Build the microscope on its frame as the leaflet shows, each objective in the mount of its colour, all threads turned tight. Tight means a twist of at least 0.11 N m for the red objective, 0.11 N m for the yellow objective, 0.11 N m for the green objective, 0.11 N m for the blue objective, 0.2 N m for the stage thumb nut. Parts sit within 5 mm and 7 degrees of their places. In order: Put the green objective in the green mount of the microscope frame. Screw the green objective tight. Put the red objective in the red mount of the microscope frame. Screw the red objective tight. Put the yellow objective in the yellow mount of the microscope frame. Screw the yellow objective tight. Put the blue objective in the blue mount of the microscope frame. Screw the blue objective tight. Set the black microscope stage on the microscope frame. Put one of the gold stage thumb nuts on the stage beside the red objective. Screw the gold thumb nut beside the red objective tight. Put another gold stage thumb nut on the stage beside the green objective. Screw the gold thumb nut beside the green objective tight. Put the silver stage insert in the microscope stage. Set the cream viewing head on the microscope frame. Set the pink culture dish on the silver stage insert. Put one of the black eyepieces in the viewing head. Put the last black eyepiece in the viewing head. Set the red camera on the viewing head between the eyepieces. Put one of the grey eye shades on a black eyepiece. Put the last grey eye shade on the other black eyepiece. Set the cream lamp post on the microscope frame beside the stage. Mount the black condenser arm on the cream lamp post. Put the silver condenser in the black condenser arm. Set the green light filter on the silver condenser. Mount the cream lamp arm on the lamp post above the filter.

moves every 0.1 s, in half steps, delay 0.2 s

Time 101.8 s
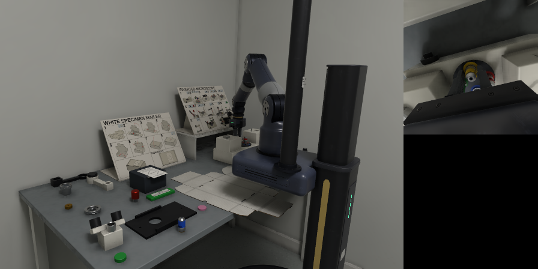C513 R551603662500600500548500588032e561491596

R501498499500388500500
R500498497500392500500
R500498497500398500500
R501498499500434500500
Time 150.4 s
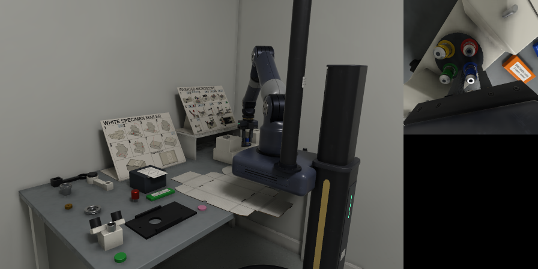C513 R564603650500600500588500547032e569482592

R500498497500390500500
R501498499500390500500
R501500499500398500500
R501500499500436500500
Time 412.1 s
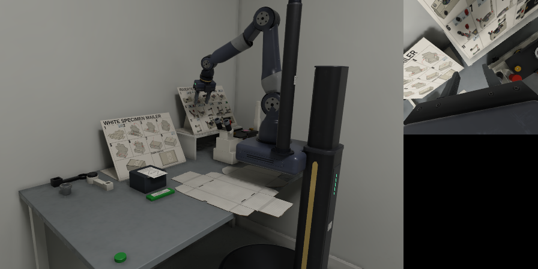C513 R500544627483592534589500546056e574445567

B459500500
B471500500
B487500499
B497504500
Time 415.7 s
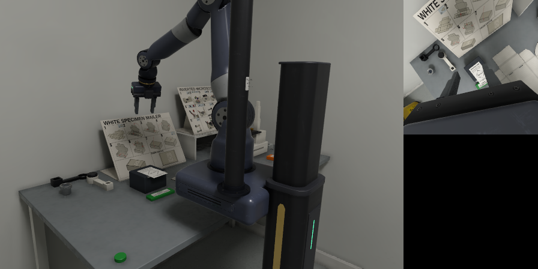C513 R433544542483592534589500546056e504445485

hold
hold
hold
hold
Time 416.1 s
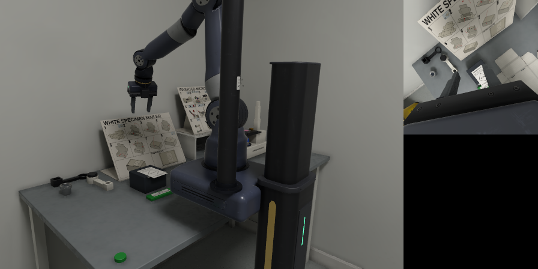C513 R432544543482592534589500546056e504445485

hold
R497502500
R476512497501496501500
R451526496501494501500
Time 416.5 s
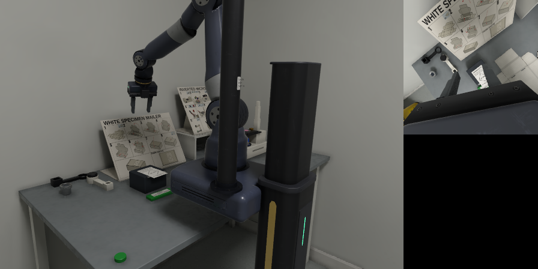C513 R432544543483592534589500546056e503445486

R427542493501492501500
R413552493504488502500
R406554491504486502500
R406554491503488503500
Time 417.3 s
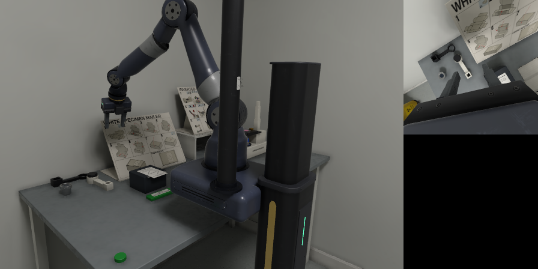C513 R399563540476591534581499558056e472459495

R408556491503488503500
R408556491501488504500
R410556492501488504500
R410558492504488504500
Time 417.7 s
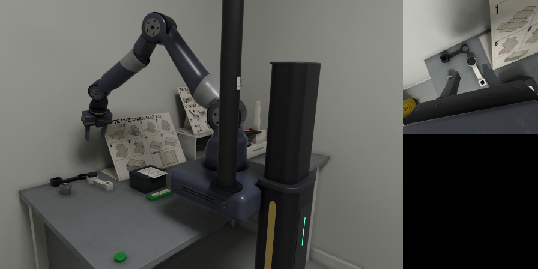C513 R378576538471590534575499566056e456472497

R411560491504488504500
R413562490503486503500
R414564491501486504500
R418566493503488506500
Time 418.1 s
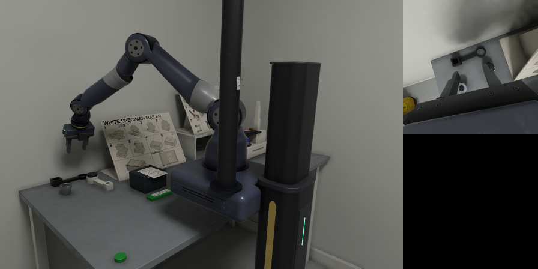C513 R358590536466588533569499572056e442490498

R435562494503490506500
R453554496503492503500
R475536499
R492518500
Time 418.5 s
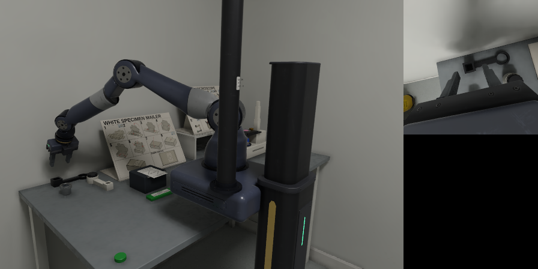C513 R342604534462587531563500578056e434510498

R500504500
hold
hold
hold
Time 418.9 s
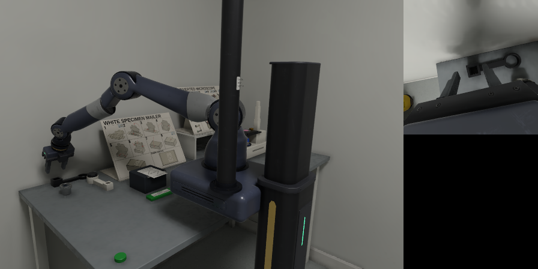C513 R339608533461587531562500578056e433513498

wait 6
R498518507
R495538512500502500500
R497550511
R498546504
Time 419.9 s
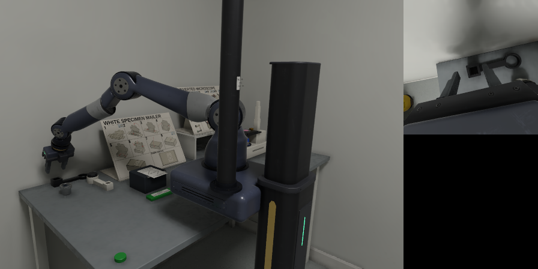C513 R339611534461587531562500578056e432518499

R500538500
R500528500
R503512500
hold
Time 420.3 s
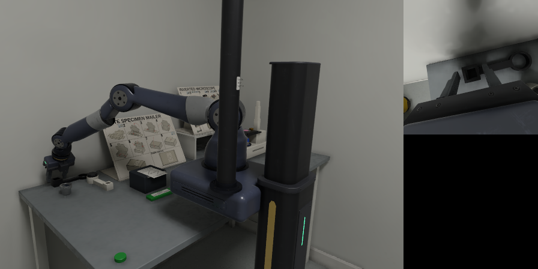C513 R338621535462587532563500578056e431526499

hold
R503498500500500500460
R501498499500500500460
R501498499499500501460
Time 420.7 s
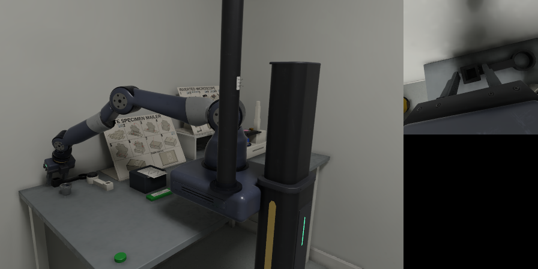C513 R338622535461587532563500578056e431526499

R503498500499500501460
R501498501500500500462
hold
R503498500
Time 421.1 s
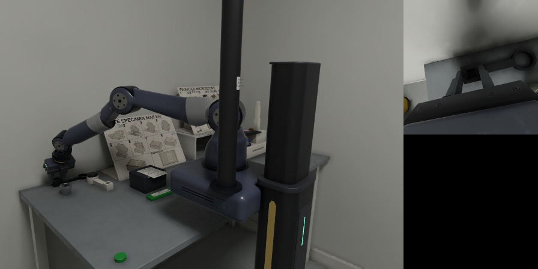C513 R338622535461587531563500578038e431527500

hold
hold
R500476497
R496452490
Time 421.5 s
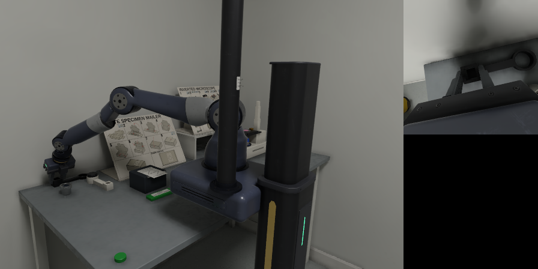C513 R338622535461587531563500578038e431527500

R487436468
R484434447
R494440427500498500500
R513450416
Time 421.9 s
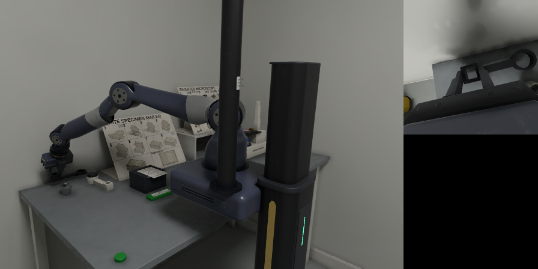C513 R336612531461587531563500578038e431519496

R534462413
R548472413500498500500
R559482420
R568488423500498500500
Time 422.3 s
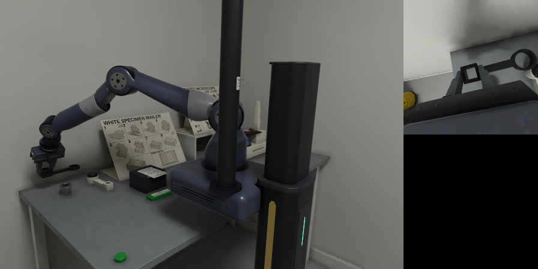C513 R340603513461587531562500578038e434503486

R575494427
R576500432500498500500
R578508435
R580514439
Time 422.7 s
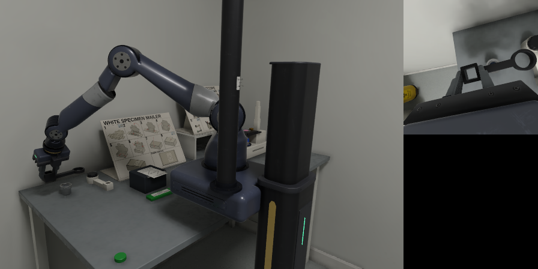C513 R354601496460586530561500579038e439490477

R581524443500498500500
R576532447
R562542461
R542544475499500499500
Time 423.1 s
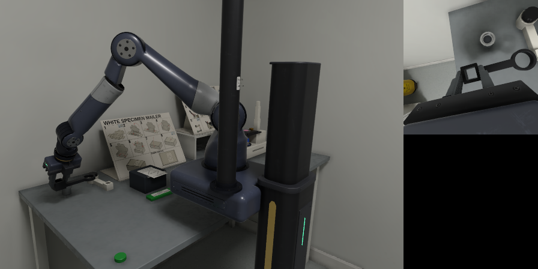C513 R371606483459586530559500580038e443484469

R522534488
R510518496
R503506500
hold
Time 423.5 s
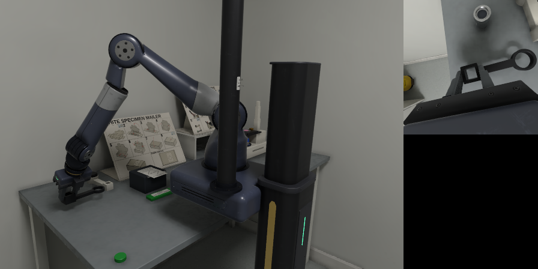C513 R379614479460587529559500580038e441488467

hold
hold
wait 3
R503516500
R503532500
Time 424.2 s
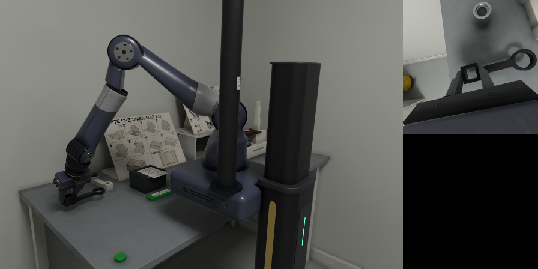C513 R379614479460587529559500580038e441488467

R503534500
R503528500
R503514500
R503504500
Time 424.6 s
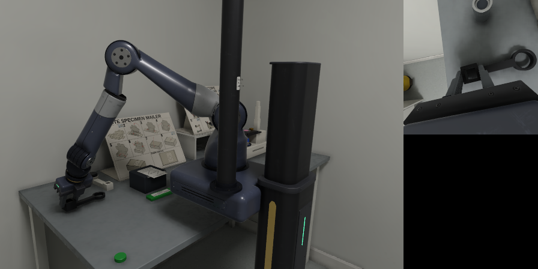C513 R379621479460587529559500580038e438493467

hold
hold
hold
R501500501500500500512
hold
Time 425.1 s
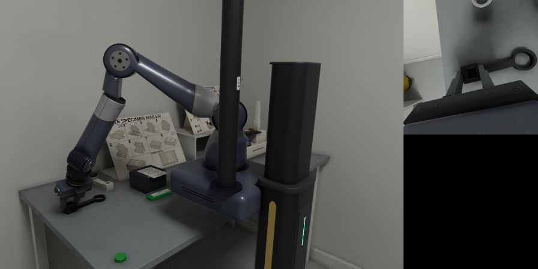C513 R379622479460587530559500580038e438494466

hold
R503498500
hold
hold
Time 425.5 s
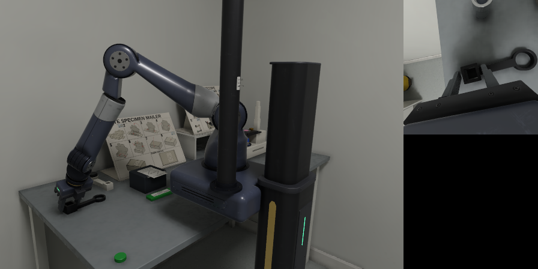C513 R379622479460587530559500580050e438494466

hold
R500474500
R501452501499502499492
R508452506492510491500
R515468511487520482487
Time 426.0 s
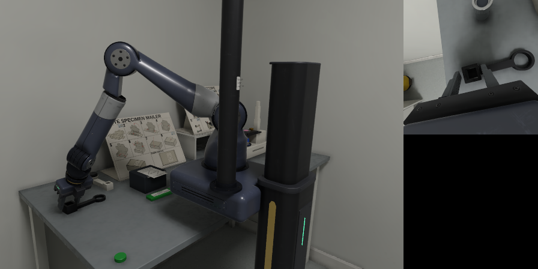C513 R379617479461587530560500580048e440490467

R515478514481524479500
R518482516478524479500
R519482518480522481500
R520486519478522482500
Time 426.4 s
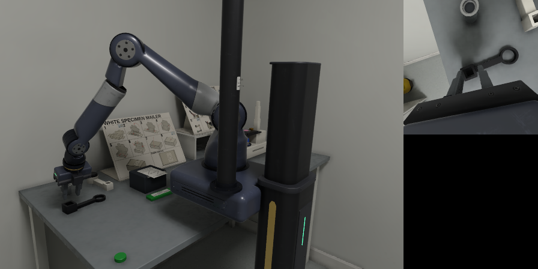C513 R382612482478595523572500569035e442485472

R519488521477524483500
R519490521477524483500
R519494518479520486500
R516502518481518488500
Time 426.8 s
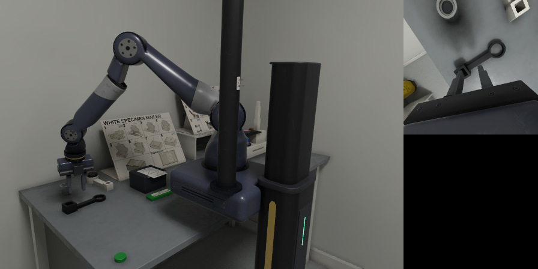C513 R385609486493599510583500556035e443485479

R513512515488514492500
R509518513494512497500
R507514507497532500500
R503504503500560500500
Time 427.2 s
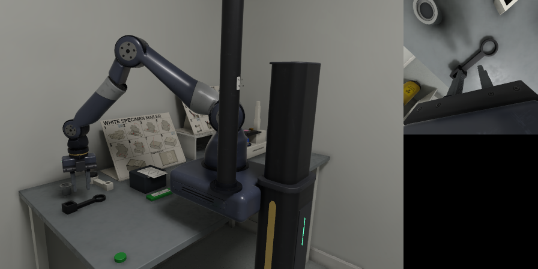C513 R388611489500600500589500546035e441487484

R503498500500574500500
R501498499500576500500
R503498500501574501500
R503498500501576501500
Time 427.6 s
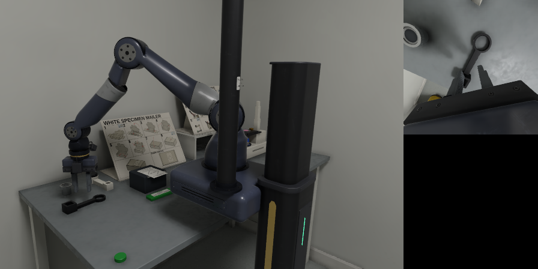C513 R388612489500600500600500498035e441487485

R503498500500576500500
R501498501500570500500
R503498500500544500500
hold
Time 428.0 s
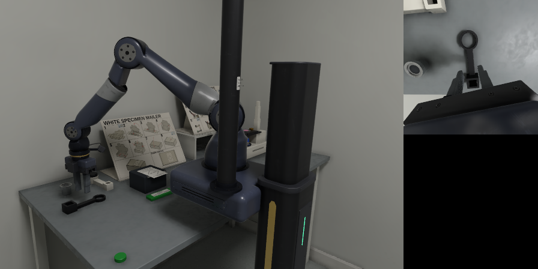C513 R388612489500600500584500446035e441487485

hold
hold
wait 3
R501520499
R501542499
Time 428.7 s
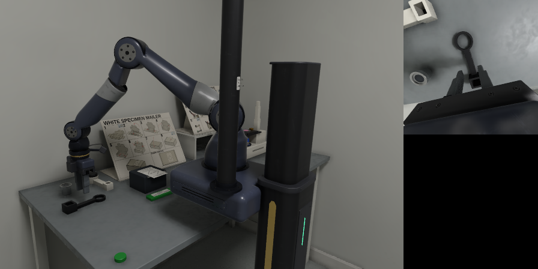C513 R388612489500600500580500441035e441487484

R501550499
R501544501
R501536501
R503526500
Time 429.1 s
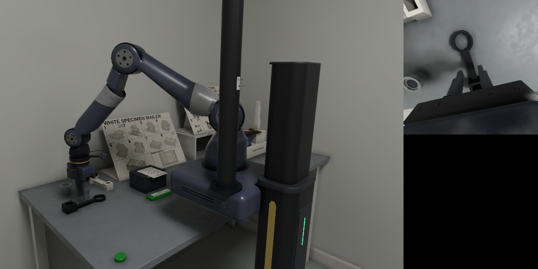C513 R388621489501600500580499441035e437494485

R503514500
hold
hold
R501496499499500501465
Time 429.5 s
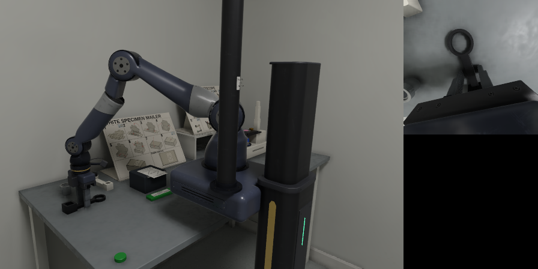C513 R388626489501600500581500441035e436497485

hold
hold
hold
hold
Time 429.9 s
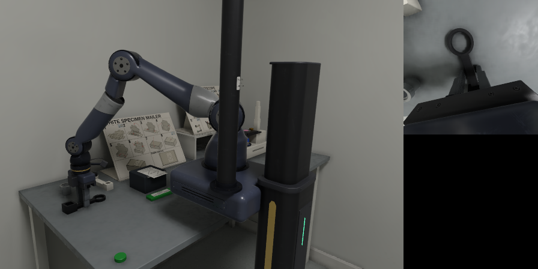C513 R388626489500600499581500441020e436497485

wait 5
R500500500
hold
hold
R504474504501494501500
R509448510501488501500
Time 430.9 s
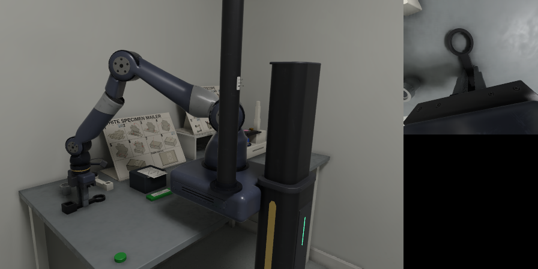C513 R388626489500600499581500441017e436497485

R518430529500478500500
R530426548499468499500
R537424559500462500500
R539426562500460500500
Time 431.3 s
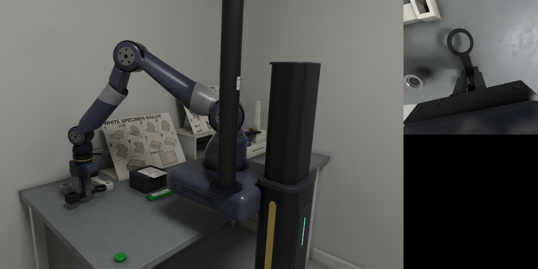C513 R391613495500600500589500454017e442486488

R539430564501460499500
R538432566501462499500
R540432566500462500500
R542432567500462500500
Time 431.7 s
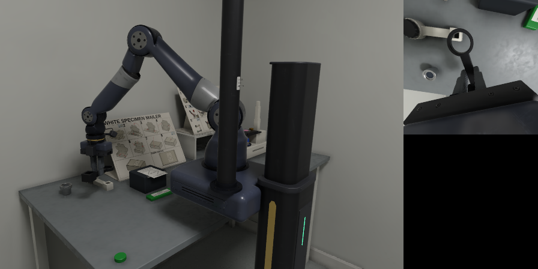C513 R399598509500600500598500482017e453475495

R542434567501460499500
R539436567501460499500
R540436569499462499500
R542438567499462499500
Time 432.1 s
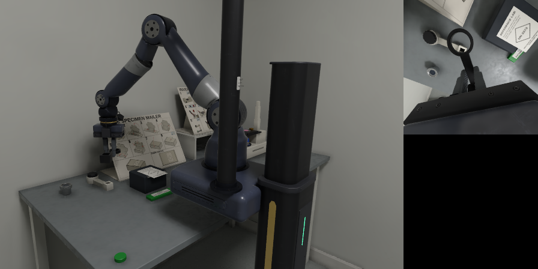C513 R407584523500600500599500512017e464466500

R542438567500462500500
R540438569500462500500
R542438570501462499500
R540438569501460499500
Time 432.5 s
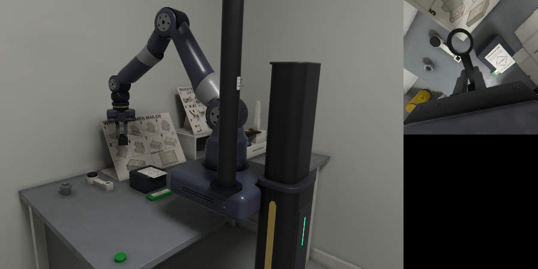C513 R415570538500600499592500539017e474460504

R542438567500460500500
R542440567500462500500
R539442567500464500500
R538446563500466500500
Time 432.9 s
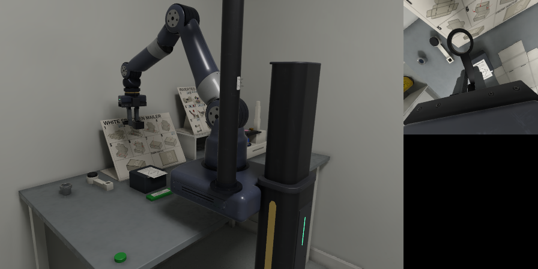C513 R424557553500600500577500564017e482457507

R531456550501476499500
R522468534501488499500
R510482518
hold
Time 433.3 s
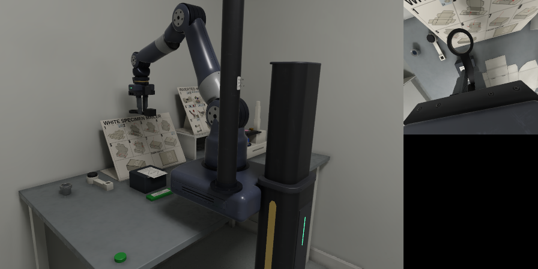C513 R430548565500600500563500577017e486456510

hold
hold
hold
hold
R501500499
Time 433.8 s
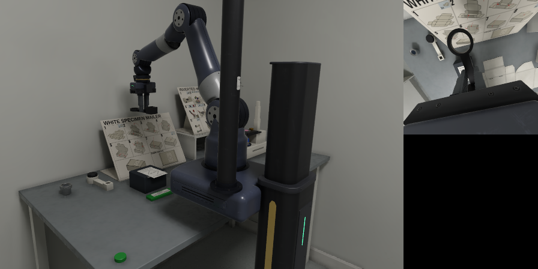C513 R430547565500600500563500577017e486457510

hold
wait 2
B498498500
B491491500
B481480500
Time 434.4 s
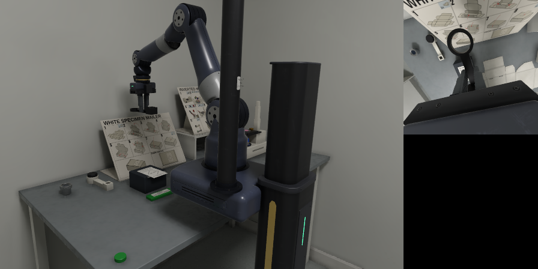C513 R430548565500600500563500577017e486457510

B472470501
B465463501
B461458501
B459456500
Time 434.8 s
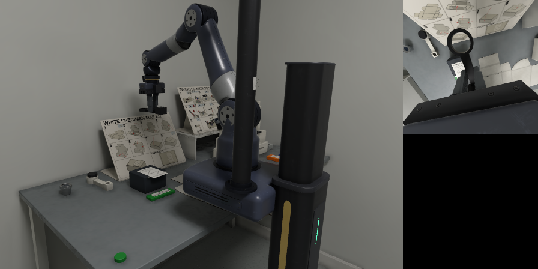C513 R447547566500600500563500577017e502456511

B459456501
B462459501
B466464501
B473471500
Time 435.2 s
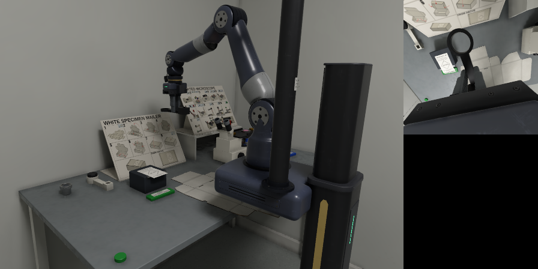C513 R472547569500600500563500578017e528457513

B482480500
B492491500
B501493500
B510485500
